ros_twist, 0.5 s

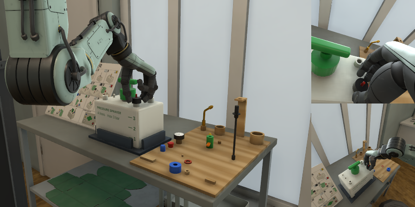R 169 428 184, -10 13 -99, 83 55 -1, 34, tips 19 29 149, 31 82 150, 8 82 150, -13 48 76. Base. Camera 301 -458 385, -7 97 -24, 100 7 -1

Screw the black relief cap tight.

twist: {linear: {x: 0.000, y: 0.002, z: 0.000}, angular: {x: 0.01, y: -0.01, z: 1.09}}
gripper: {position: 0.034}
thumb: {thumb_x: 0.000, thumb_y: 0.000, thumb_z: 0.000}
index: {index_x: 0.000, index_y: 0.000, index_z: 0.000}
middle: {middle_x: 0.000, middle_y: 0.000, middle_z: 0.000}
ring: {ring_x: 0.000, ring_y: 0.000, ring_z: 0.000}
cmd_vel: {linear: {x: 0.000, y: 0.000}, angular: {z: 0.000}}
